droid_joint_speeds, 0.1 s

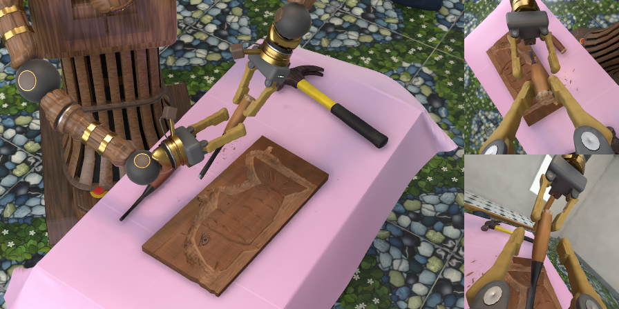R joints 53 -9 117 40 144 66 -119, 440 227 193, -33 94 11, 92 29 26, 60. L joints 148 47 9 118 -30 -29 -64, 421 264 226, 17 -46 -87, -94 -34 0, 26. Torso joints 108. Camera 1546 -22 1386, -64 15 -75, 20 98 2

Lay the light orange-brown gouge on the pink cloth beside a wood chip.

[0.00, -0.06, 0.04, -0.13, 0.06, 0.13, -0.03, 0.80, 0.00, 0.00, 0.00, 0.00, 0.00, 0.00, 0.00, 1.00, 0.000]
